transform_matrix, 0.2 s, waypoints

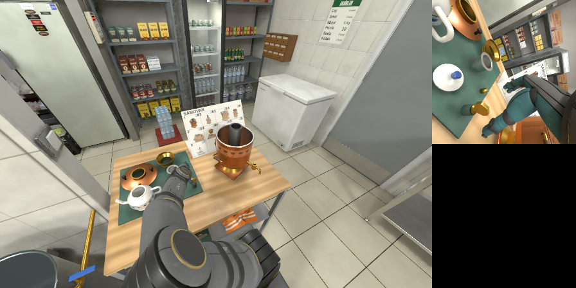R 464 59 980, 12 -38 -92, 99 0 14, 81, tips 12 -8 104, 18 87 105, 4 87 105. Base. Camera 16 125 1559, 68 -31 -66, -42 -91 0
matrix: 0.052 0.991 0.125 0.464 0.925 -0.001 -0.380 0.059 -0.377 0.135 -0.916 0.980; gripper: 0.081; thumb: 0.012 -0.008 0.104; index: 0.018 0.087 0.105; middle: 0.004 0.087 0.105
base: 0.000 0.000 0.000

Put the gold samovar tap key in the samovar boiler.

matrix: 0.048 0.991 0.127 0.464 0.925 0.004 -0.381 0.055 -0.378 0.136 -0.916 0.971; gripper: 0.073; thumb: 0.012 -0.001 0.104; index: 0.017 0.081 0.105; middle: 0.004 0.082 0.104
base: 0.000 0.001 0.000
